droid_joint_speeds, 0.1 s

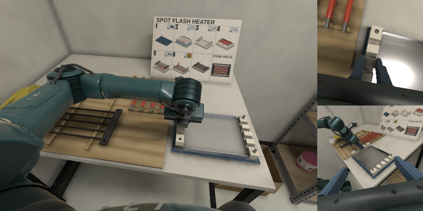R joints 17 33 17 109 -78 93 -47, 436 -244 196, 29 91 -31, 95 -30 0, 110. L joints 72 34 -83 114 -129 95 93, 467 119 56, 40 11 -91, 29 -96 1, 25. Torso joints 337. Base. Camera 104 36 470, 66 31 -68, 43 -90 0

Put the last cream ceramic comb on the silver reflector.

[0.00, 0.00, 0.00, 0.00, 0.00, 0.00, 0.00, 0.00, -0.04, 0.00, -0.03, -0.01, -0.05, -0.04, 0.01, 1.00, 0.000, 0.000, 0.000, 0.00]
